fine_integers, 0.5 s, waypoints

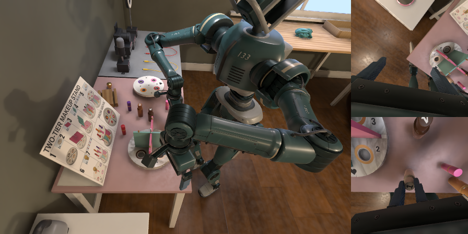R 309 -104 87, 0 0 -100, -19 -98 0, 22. L 514 289 324, 0 0 -100, 0 -100 0, 110. Base. Camera 664 507 836, -35 -57 -74, -89 45 8
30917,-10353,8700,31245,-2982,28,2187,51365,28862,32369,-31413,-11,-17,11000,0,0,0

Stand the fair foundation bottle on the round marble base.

32467,-8566,16803,31152,-3976,41,1401,51369,28858,32368,-31413,-9,-16,11000,-7,-7,-2
